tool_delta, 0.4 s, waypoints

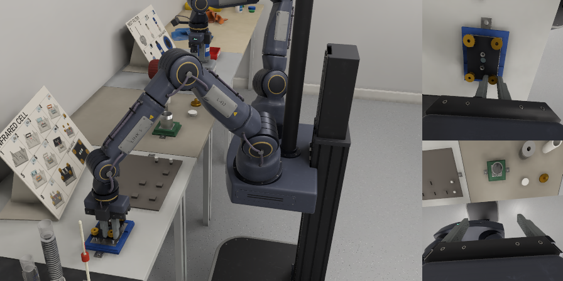R -39 586 1602, 0 100 0, 20 0 98, 110. L -267 853 970, 0 100 0, 98 0 -20, 19. Base. Camera 900, 1 50 87, 100 -1 0

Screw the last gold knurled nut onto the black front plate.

R500501500500500500500 L501498501500500607490 B500500500
